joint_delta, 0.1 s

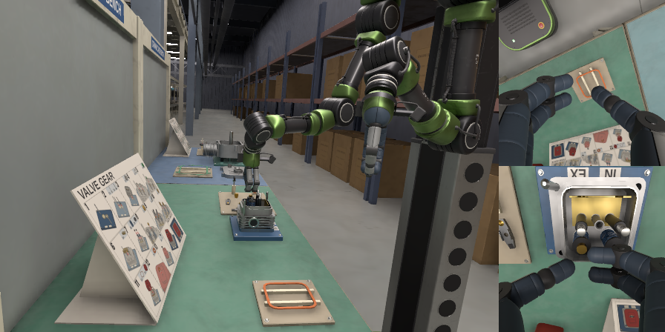R joints -25 19 67 -38 -99 -72, 541 -79 134, 0 0 -100, -10 100 0, 12, tips 0 -15 130, 12 14 131, -12 13 131. L joints 22 -13 136 -23 -90 -149, 359 381 320, 0 0 -100, 50 87 0, 20, tips 0 19 145, 12 -18 146, -12 -18 147. Torso joints 838. Base. Camera 697 1004 437, -14 -97 -19, -99 13 6

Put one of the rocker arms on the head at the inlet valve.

R499498515499488492501t500500500i500500500m500499500 L500500500500500500499t500500500i500500500m500500500 B500500500
